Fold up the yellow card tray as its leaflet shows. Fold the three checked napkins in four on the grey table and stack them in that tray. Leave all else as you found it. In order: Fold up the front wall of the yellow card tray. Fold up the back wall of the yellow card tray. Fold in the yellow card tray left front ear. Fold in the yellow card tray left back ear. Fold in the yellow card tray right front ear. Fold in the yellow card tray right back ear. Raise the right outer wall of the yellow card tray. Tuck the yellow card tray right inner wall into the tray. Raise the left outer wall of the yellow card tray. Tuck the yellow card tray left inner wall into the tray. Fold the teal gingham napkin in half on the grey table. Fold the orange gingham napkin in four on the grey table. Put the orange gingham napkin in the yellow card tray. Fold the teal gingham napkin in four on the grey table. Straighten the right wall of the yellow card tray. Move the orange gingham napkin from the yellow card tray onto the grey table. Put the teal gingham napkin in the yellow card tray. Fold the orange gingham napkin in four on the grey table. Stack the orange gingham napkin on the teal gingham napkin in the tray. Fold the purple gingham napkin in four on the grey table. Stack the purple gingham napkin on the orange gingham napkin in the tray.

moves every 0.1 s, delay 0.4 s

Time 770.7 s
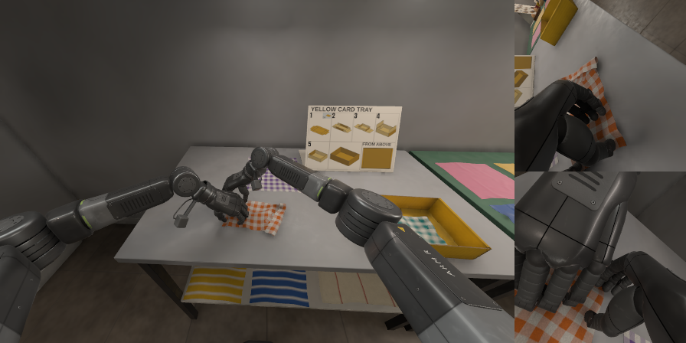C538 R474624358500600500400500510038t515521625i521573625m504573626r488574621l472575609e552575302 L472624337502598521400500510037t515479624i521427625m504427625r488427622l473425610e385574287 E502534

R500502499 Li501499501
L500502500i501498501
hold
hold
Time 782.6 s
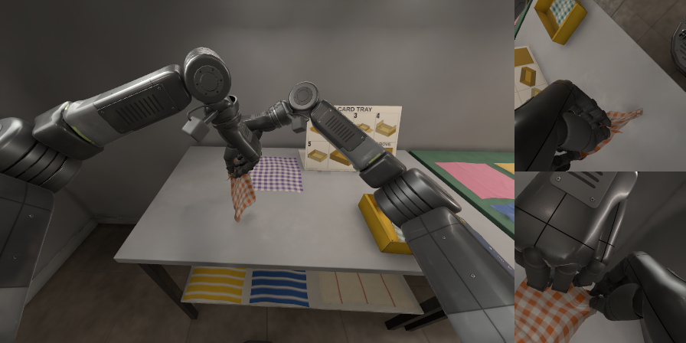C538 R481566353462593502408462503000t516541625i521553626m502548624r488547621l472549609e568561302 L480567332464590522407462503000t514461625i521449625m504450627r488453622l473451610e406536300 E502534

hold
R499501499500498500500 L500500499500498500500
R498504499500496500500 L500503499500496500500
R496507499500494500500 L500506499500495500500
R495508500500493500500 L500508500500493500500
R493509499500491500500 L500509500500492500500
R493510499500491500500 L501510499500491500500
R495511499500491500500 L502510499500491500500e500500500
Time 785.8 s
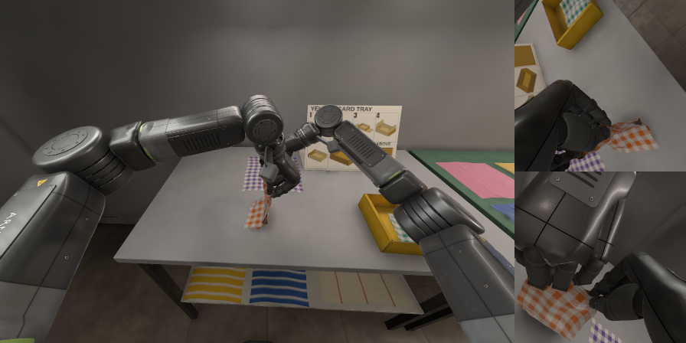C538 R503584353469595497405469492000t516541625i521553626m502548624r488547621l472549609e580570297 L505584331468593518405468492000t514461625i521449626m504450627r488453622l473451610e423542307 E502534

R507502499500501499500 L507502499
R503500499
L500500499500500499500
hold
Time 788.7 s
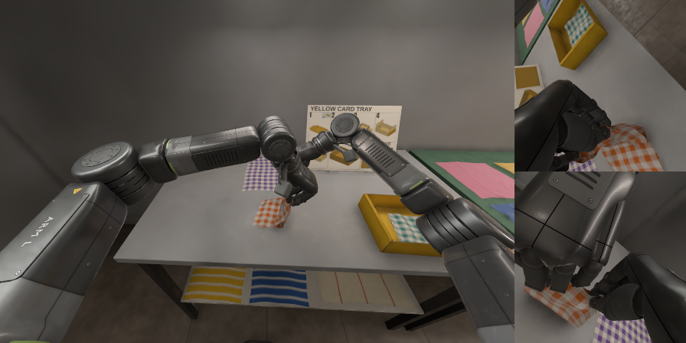C538 R520592352480598501402480500000t516541625i521553627m502548624r488547621l472549609e589572292 L520593331481596521402481501000t514461625i521449626m504450627r488453622l473451610e429550309 E502534

R512507499 L512508499500500497500
R512507499500500497500 L511507499500500497500
R513507499500500497500 L511507499500500497500
R512507498500500496500 L512507498500500497500
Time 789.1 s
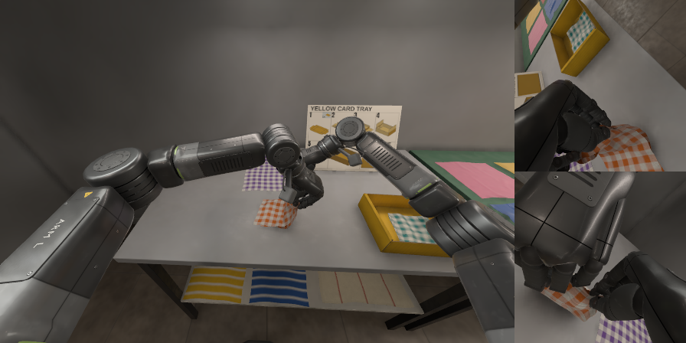C538 R525596352485599501401485503000t516541625i521553627m502548624r488547621l472549609e593571290 L525596330486597521401485503000t514461625i521449626m504451627r488453622l473451610e432553309 E502534

R512507499500500497500 L511507498500500497500e507504500
R511506499500500497500 L510506498500500497500
R509505499 L508504499
R505503499500500498500 L505503499500500498500
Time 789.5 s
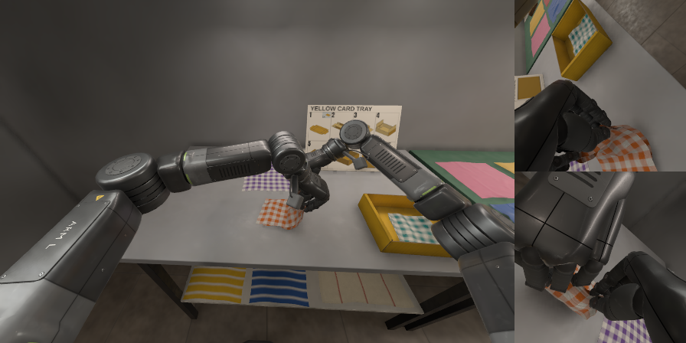C538 R531599352489599501401489503000t516541625i521553627m502548624r488547621l472549609e595572289 L530600330490597521401489503000t514461625i521449625m504451627r488453622l473451610e435556309 E502534

R502501499 L502501499
L500500499
R499499499
hold
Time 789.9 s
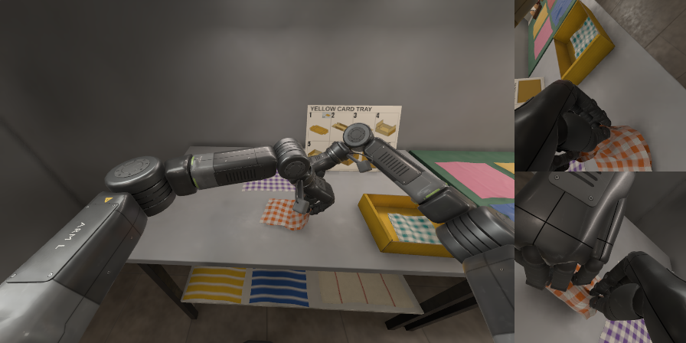C538 R535602352492600500400492503000t516541625i521553627m502548624r488547621l472549609e596572287 L534603330493598521400492503000t514461625i521449625m504451627r488453622l473451610e437558309 E502534

hold
R501499499 L501499499
R502499499 L502499499
R505500499 L505500499
R506501500500499499500 L506500499501499499500
R508501500 L508501499
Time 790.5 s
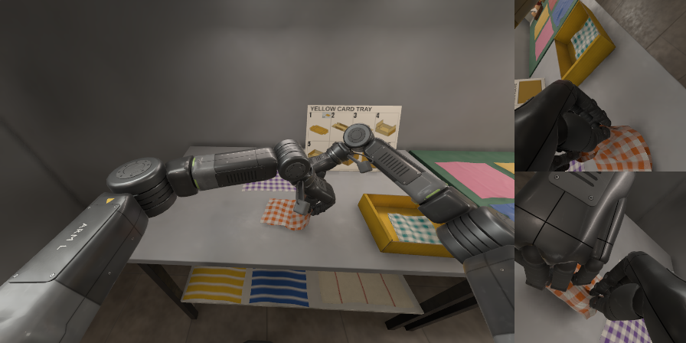C538 R536603352493600500400493503000t516541625i521553627m502548624r488547621l472549609e596572287 L535603330494598521400493503000t514461625i521449625m504451627r488453622l473451610e438559309 E502534

R507500500 L508501500500499498500
R508500499501500499500 L509501500
R508501499500500498500 L508500500
R508501499500499498500 L508500499500500499500
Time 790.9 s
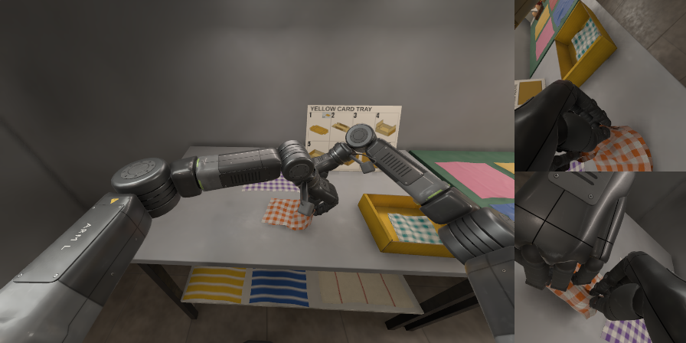C538 R538603352493600500400493502000t516541625i521553627m502548624r488547621l472549609e597572287 L537603330494598521400493502000t514461625i521449625m504451627r488453622l473451610e440559309 E502534

R506501500 L507501499
R505500500 L505501499501500498500
R504500500500500499500 L503500499
L501499499
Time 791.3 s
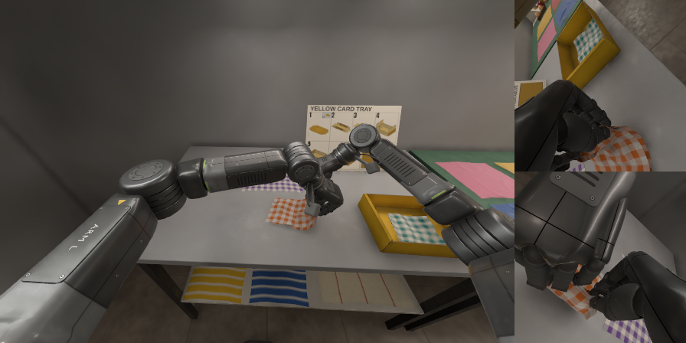C538 R542604352495600500400495502000t516541625i521553627m502548624r488547621l472549609e598572286 L541604330495598521400495502000t514461625i521449625m504451627r488453622l473451610e443560309 E502534

hold
hold
L499499499
hold
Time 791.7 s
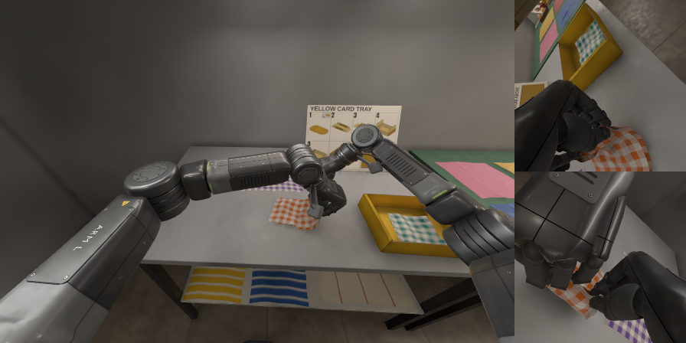C538 R544605352496600500400496501000t516541625i521554627m502548624r488547621l472549609e598572286 L543605331497598521400496502000t514461625i521449625m504451627r488453622l473451610e444561309 E502534

R498498499 L498499499
R497498500500502501500 L496498500500501501500
R496498501501504502500 L493498501500503502500
R495498502501505503500 L490497503500505503500
R493497503500506503500 L487497503500507503500
R492497503500507503500 L486497504500507503500
R490499503500507503500 L486499504500507503500
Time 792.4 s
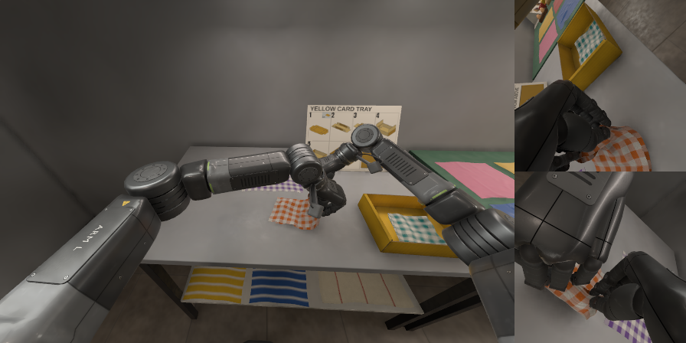C538 R543605353495600500400495503000t516541625i521554627m502548624r488547621l472549609e598572286 L543605331496598521400496503000t514461625i521449625m504451627r488453622l473451610e444561309 E502534

R490500503501506504500 L486500503500506504500
R489501503501505504500 L486501503501505504500
R489502502501504504500 L486502503501504503500
R489503502501504503500 L486503503501503503500
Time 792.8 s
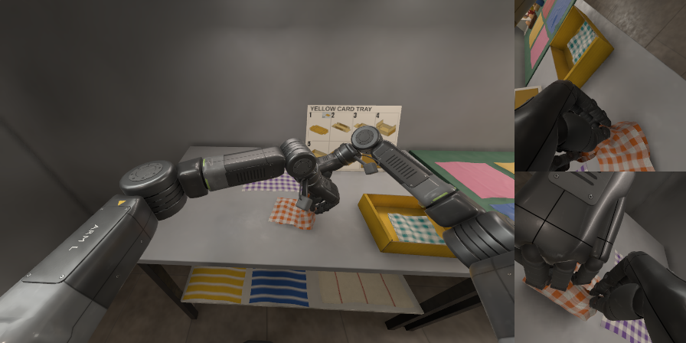C538 R541604354491600501401491511000t516541625i521554627m502548624r488547621l472549609e599573285 L538604333494597522401491512000t514461625i521449625m504450627r488453622l473451610e443560309 E502534

R489504502501503503500e499502500 L486504502500503503500e494497500
R489504502501503503500 L486504502500503503500e494498500
R490503501501503503500 L487503502501503503500
R491503501 L489503501501502503500
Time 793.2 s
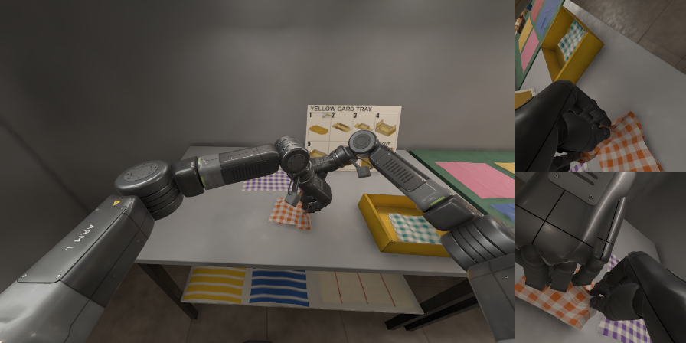C538 R537605356486599503403486518000t516541625i521554627m502548624r488547621l472549609e599575285 L533605334491597523403487519000t514461625i521449625m504450627r488453622l473451610e440560309 E502534

R493502501500502502500 L492502501501502502500
R495501500 L494501500
hold
R498498499
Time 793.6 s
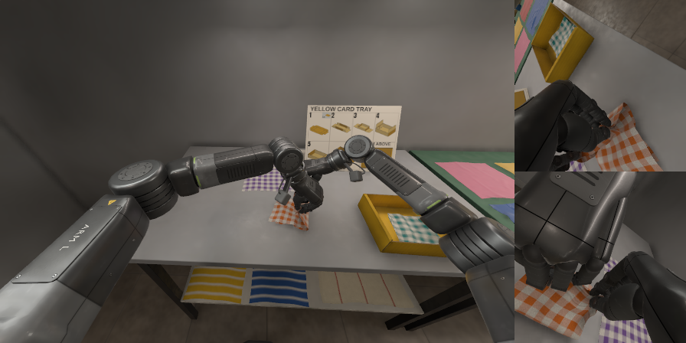C538 R533607357482598505404482522000t516541625i521554627m502548624r488547621l472549609e598577284 L528607336488596524404482522000t514461625i521449625m504450627r488453622l473451610e438560309 E502534

hold
hold
R499499499 L498499500
R497501500501500501500 L497500500500500501500
R496502500 L495502500500500502500
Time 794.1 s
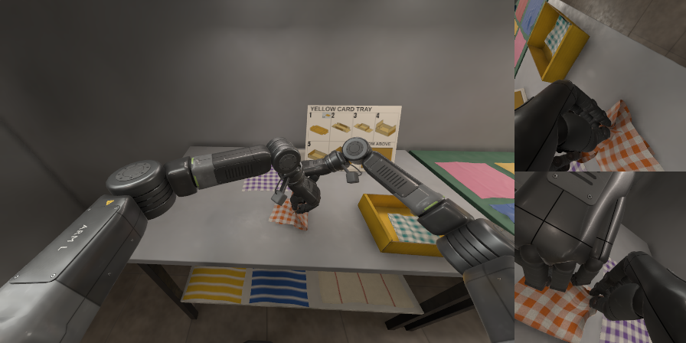C538 R531608357481598505405480523000t516541625i521554627m502548624r488547621l472549609e598578285 L526608336487596525405481523000t514461625i521449625m504450627r488453622l473451610e437560309 E502534

R495503500500501502500 L495503500
R495502500500501502500 L495502500501501502500
R495503500 L494502500
R495502500501500502500 L495502500501501502500
R495503500501501502500 L494503500
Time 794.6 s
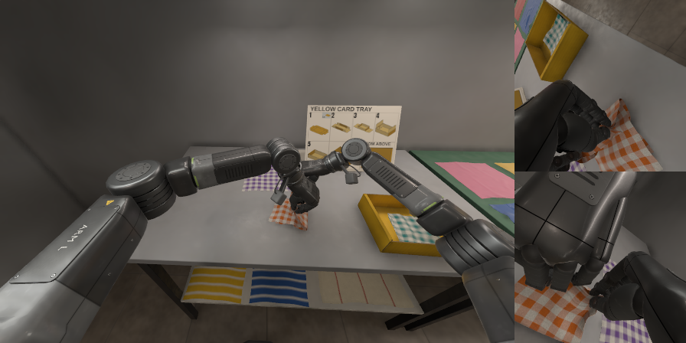C538 R531608358480598505405479523000t516541625i521554627m502548624r488547621l472549609e598578285 L526608336486596525405480523000t514461625i521449625m504450627r488453622l473451610e437560309 E502534

R495503500501501502500 L495503500500500502500
R495503500 L494503500500500502500
R495503500501500502500 L495503500501501502500
R495503500 L495503500
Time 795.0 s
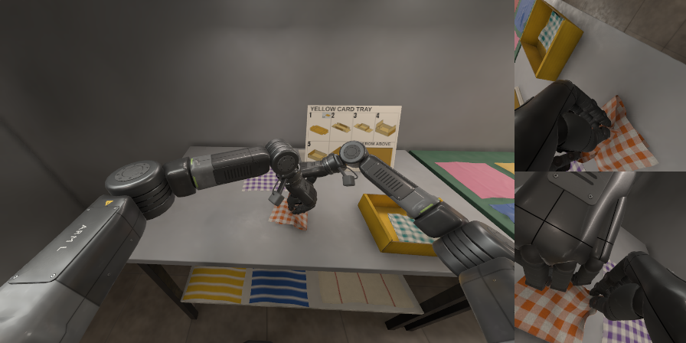C538 R529610358477597506406477524000t516541625i521553627m502548624r488547621l472549609e597580284 L523610337483595526406477524000t514461625i521449625m504450627r488453622l473451610e436560309 E502534

R495503500501500502500 L495503500501500501500
R495502500 L495503500500500502500
R495503500500500501500 L495503500500500502500
R495503500500500501500 L496503500
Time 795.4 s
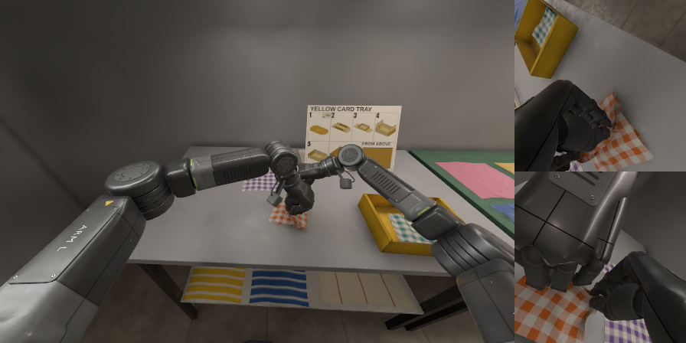C538 R527612359475597507407474524000t516541625i521553627m502548624r488547621l472549609e596582284 L522612337481595526407474525000t514461625i521449625m504450627r488453622l473451610e436561309 E502534

R495504500500500502500 L495504500501500501500
R496504500501500502500 L495504500
R496504500 L496504500501500502500
R497504500501500501500 L497504500
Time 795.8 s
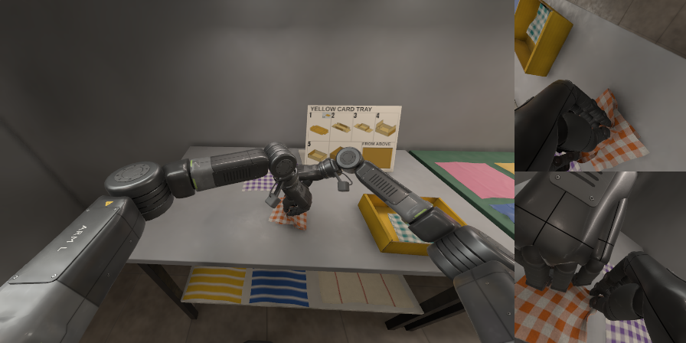C538 R525613359473596508407472524000t516541625i521553627m502548624r488547621l472549609e596583284 L520613338479594527407472525000t514461625i521449625m504450627r488453622l473451610e435561309 E502534

R497504499 L498504499
R499505499500500501500 L498505499
R499504499 L499505499500500501500
R500504499 L500505499
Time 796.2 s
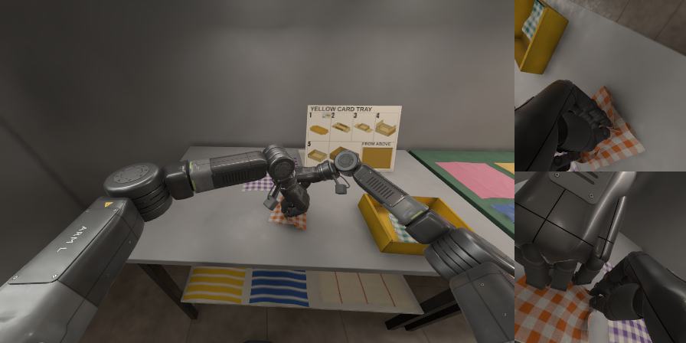C538 R524615359471595508408470524000t516541625i521553627m502548624r488547621l472549609e595585284 L518615338477593528408470525000t514461625i521449625m504450627r488453622l473451610e435562309 E502534

R501504499 L501504498
R502505499 L502504498
R502504498 L502504498
R501503498 L501504498
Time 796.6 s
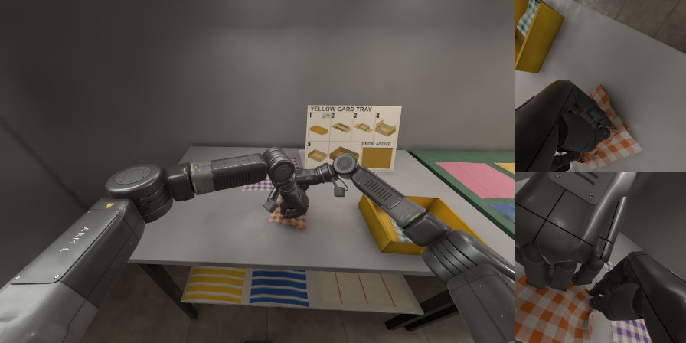C538 R524618359470595508408469524000t516541625i521553627m502548624r488547621l472549609e594586284 L518618338476593528408469524000t514461625i521449625m504450627r488453622l473451610e435563309 E502534

L500502499
R500500499
hold
R499499499
